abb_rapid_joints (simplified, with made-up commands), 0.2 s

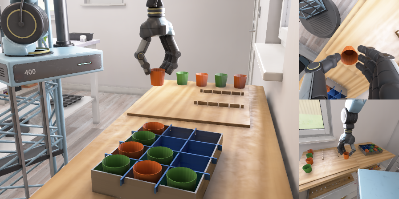R joints -54 12 -11 134 6 33 -28, 377 316 147, 0 3 -100, 40 92 3, 49, tips 0 -36 175, 30 33 178, 0 36 178, -30 34 178. Torso joints 544. Camera 1111 -466 356, -67 68 -29, 71 70 0
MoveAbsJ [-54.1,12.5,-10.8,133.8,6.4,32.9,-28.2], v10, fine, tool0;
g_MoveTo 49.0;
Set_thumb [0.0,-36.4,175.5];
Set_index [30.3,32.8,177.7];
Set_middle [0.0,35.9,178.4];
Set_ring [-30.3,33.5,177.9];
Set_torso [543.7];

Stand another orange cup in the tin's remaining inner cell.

MoveAbsJ [-48.1,13.4,-12.0,133.0,6.7,32.9,-35.5], v300, fine, tool0;
g_MoveTo 34.3;
Set_thumb [0.0,-33.8,174.9];
Set_index [30.3,33.4,177.8];
Set_middle [0.0,31.3,177.4];
Set_ring [-30.3,33.8,177.9];
